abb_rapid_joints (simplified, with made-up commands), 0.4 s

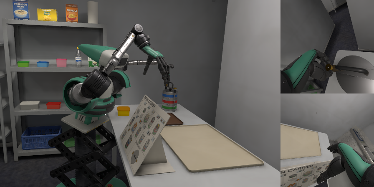R joints 130 37 -57 97 81 -115 55, 496 -137 1169, 0 0 -100, 100 0 0, 96, tips 15 -12 123, 21 106 124, 4 106 125, -13 107 122, -28 104 102. L joints 65 126 -54 87 83 -68 56, 288 766 964, 0 1 -100, -15 -99 -1, 21, tips 15 -29 125, 24 -64 126, 6 -65 126, -10 -40 66, -21 -39 60. Torso joints 126. Base. Camera 866 -1207 1312, -38 90 -21, 92 39 3
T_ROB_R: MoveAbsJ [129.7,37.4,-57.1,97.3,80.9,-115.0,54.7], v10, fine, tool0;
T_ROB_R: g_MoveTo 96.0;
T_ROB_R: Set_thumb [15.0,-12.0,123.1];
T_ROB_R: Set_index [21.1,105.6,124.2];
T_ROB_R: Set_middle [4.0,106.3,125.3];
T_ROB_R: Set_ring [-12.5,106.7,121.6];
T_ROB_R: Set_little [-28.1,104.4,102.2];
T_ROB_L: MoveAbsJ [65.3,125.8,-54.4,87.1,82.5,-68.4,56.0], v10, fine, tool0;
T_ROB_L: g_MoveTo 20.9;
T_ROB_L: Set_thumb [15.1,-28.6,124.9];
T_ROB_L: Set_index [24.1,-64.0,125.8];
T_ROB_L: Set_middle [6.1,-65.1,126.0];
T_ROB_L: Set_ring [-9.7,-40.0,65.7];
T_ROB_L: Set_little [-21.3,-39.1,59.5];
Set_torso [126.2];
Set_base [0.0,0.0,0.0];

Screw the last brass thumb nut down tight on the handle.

T_ROB_R: MoveAbsJ [129.7,37.3,-57.1,97.3,80.9,-115.0,54.7], v10, fine, tool0;
T_ROB_L: MoveAbsJ [85.0,121.7,-62.3,75.1,105.4,-65.0,-11.1], v200, fine, tool0;
T_ROB_L: g_MoveTo 4.7;
T_ROB_L: Set_thumb [16.1,-41.6,120.9];
T_ROB_L: Set_index [22.8,-57.7,123.4];
T_ROB_L: Set_middle [6.1,-58.1,123.0];
T_ROB_L: Set_ring [-9.7,-40.0,61.5];
T_ROB_L: Set_little [-20.2,-39.1,55.3];
Set_base [-0.1,0.0,0.0];
